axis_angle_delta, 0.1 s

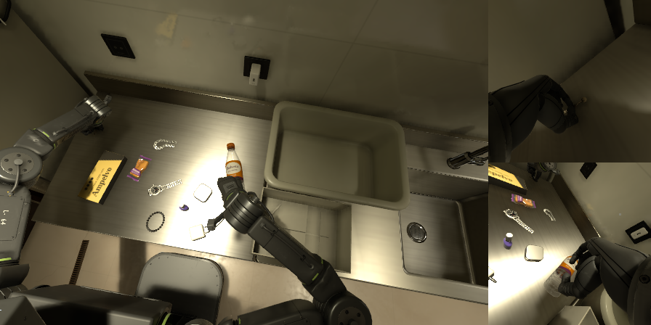R 423 -201 973, 0 0 -100, 86 50 0, 11, tips 14 23 90, 14 56 91, 5 36 62, -9 34 55, -18 33 50. L 638 378 810, 0 0 -100, 8 -100 1, 0, tips 15 -32 90, 16 -44 92, 6 -37 58, -8 -35 51, -18 -34 46. Base. Camera 251 -253 1666, 38 2 -92, 16 -99 5

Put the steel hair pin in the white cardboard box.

right position: 0.0 0.0 0.0; gripper: 1.1; index: 0.1 0.1 0.0; middle: 0.0 0.0 0.0; ring: 0.0 0.0 0.0; little: 0.0 0.0 0.0
left position: -0.3 -1.0 2.3; rotation: 0.59 0.03 -0.81 1.2; thumb: 0.0 -0.3 -0.1; index: 0.1 0.3 -0.1; middle: 0.0 0.0 0.0; ring: 0.0 0.0 0.0; little: 0.0 0.0 0.0
base: 0.0 0.0 0.0
